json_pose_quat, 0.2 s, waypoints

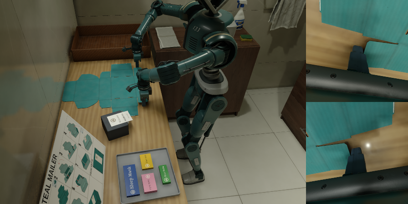R 412 -254 17, 0 0 -100, 1 -100 0, 0. L 406 142 16, 0 0 -100, 1 -100 0, 0. Base. Camera 505 1235 986, -10 -75 -66, -99 13 1
{"right": {"position": [0.412, -0.254, 0.017], "rotation": [0.001, -1.000, -0.005, 0.002], "gripper": 0.000}, "left": {"position": [0.406, 0.142, 0.016], "rotation": [0.001, -1.000, -0.005, -0.002], "gripper": 0.000}, "base": [0.000, 0.000, 0.000]}

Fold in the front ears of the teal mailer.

{"right": {"position": [0.412, -0.247, 0.019], "rotation": [0.001, -1.000, -0.005, 0.001]}, "left": {"position": [0.406, 0.135, 0.018], "gripper": 0.001}}
